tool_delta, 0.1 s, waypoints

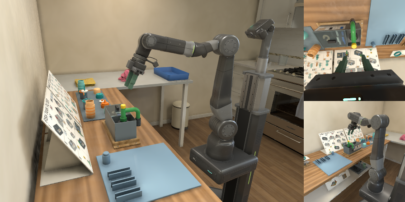R -105 279 998, -37 91 -18, 42 -1 -91, 44. Base. Camera 573, 1 34 94, 100 -3 0

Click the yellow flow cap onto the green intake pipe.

R500501441500501500500 B500499500
